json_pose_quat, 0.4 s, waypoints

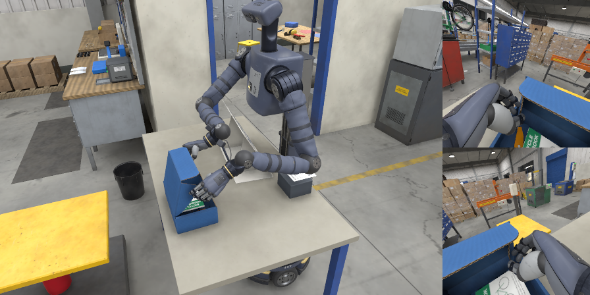R 513 174 991, 56 51 -66, 72 -69 7, 9, tips 18 36 123, 20 64 126, 4 56 124, -12 54 122, -27 56 109. L 504 366 993, 60 -46 -65, -66 -75 -8, 12, tips 19 -35 124, 20 -67 127, 4 -56 123, -12 -53 119, -27 -56 109. Base. Camera 634 1272 1720, -22 -83 -51, -96 28 -5
{"right": {"position": [0.513, 0.174, 0.991], "rotation": [0.131, -0.830, -0.372, -0.393], "gripper": 0.009, "thumb": [0.018, 0.036, 0.123], "index": [0.020, 0.064, 0.126], "middle": [0.004, 0.056, 0.124], "ring": [-0.012, 0.054, 0.122], "little": [-0.027, 0.056, 0.109]}, "left": {"position": [0.504, 0.366, 0.993], "rotation": [0.113, 0.844, -0.339, 0.401], "gripper": 0.012, "thumb": [0.019, -0.035, 0.124], "index": [0.020, -0.067, 0.127], "middle": [0.004, -0.056, 0.123], "ring": [-0.012, -0.053, 0.119], "little": [-0.027, -0.056, 0.109]}, "base": [0.000, 0.000, 0.000]}

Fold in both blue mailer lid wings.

{"right": {"position": [0.493, 0.136, 0.979], "rotation": [0.159, -0.787, -0.475, -0.360], "gripper": 0.062, "thumb": [0.015, 0.009, 0.124], "index": [0.022, 0.094, 0.123], "middle": [0.004, 0.083, 0.125], "ring": [-0.012, 0.082, 0.122], "little": [-0.028, 0.083, 0.110]}, "left": {"position": [0.482, 0.399, 0.980], "rotation": [0.142, 0.805, -0.446, 0.365], "gripper": 0.061, "thumb": [0.015, -0.010, 0.125], "index": [0.021, -0.092, 0.123], "middle": [0.004, -0.082, 0.125], "ring": [-0.012, -0.081, 0.122], "little": [-0.027, -0.083, 0.110]}, "base": [0.000, 0.000, 0.001]}
